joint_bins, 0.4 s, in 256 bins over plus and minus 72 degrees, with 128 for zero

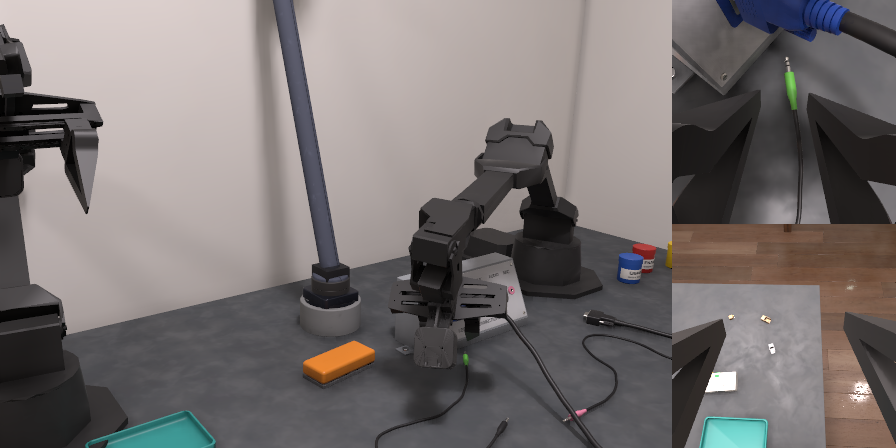R joints -8 -60 127 10 63 167, 263 -466 320, 78 5 -62, 8 -100 2, 66. L joints 67 51 49 3 116 14, 229 58 55, -28 52 -80, 81 58 10, 26. Camera 818 -562 452, -79 55 -27, 57 82 1

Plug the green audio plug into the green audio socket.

128 128 128 128 128 128 255 128 131 129 125 129 121 100
